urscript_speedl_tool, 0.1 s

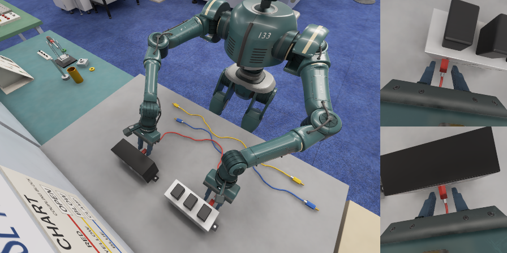R -222 677 341, -27 91 -33, -80 -2 60, 40. L 62 678 127, -26 90 -35, -80 0 60, 40. Base. Camera 735, -2 83 56, 100 3 0

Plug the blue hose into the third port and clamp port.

speedl(in_tool([-0.001, 0.000, -0.010, 0.00, 0.00, 0.00]), a=5) # right
rq_move(162) # right
speedl(in_tool([0.000, 0.000, 0.000, 0.00, 0.00, 0.00]), a=5) # left
rq_move(162) # left
set_base([0.000, 0.000, 0.00])
